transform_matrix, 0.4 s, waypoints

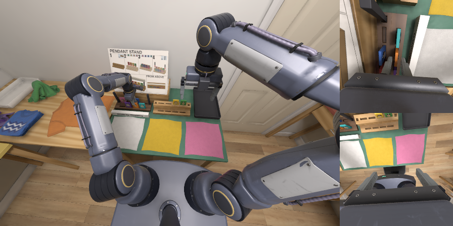R 370 -74 421, 0 0 -100, 0 -100 0, 110. L 592 336 85, 0 0 -100, -100 0 0, 24. Base. Head 5 55. Camera 45 7 758, 57 5 -82, 9 -100 0
right matrix: 1.000 0.000 -0.002 0.370 0.000 -1.000 -0.001 -0.074 -0.002 0.001 -1.000 0.421; gripper: 0.110
left matrix: 0.001 -1.000 -0.001 0.592 -1.000 -0.001 0.001 0.336 -0.001 0.001 -1.000 0.085; gripper: 0.024
base: 0.000 0.000 0.000
head: 0.089 0.959

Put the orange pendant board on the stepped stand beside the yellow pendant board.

left matrix: 0.001 -1.000 0.001 0.592 -1.000 -0.001 0.002 0.336 -0.002 -0.001 -1.000 0.076
head: 0.089 0.958
